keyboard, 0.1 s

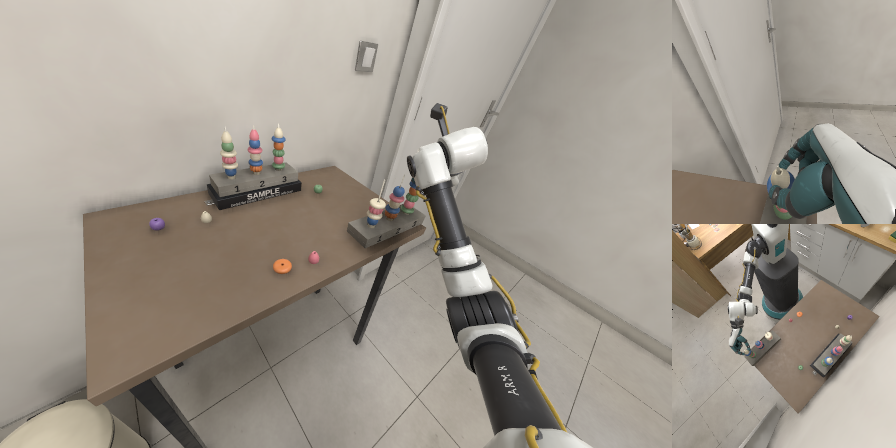R 277 273 621, -33 77 55, 86 0 52, 11, tips 14 29 125, 15 66 126, 7 45 63, -10 43 56, -22 42 51. Base. Head -32 24. Camera 431, 9 60 80, 99 -14 0

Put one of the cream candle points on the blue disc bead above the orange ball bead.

> z4 thumb 0 -3 0 index 1 3 0
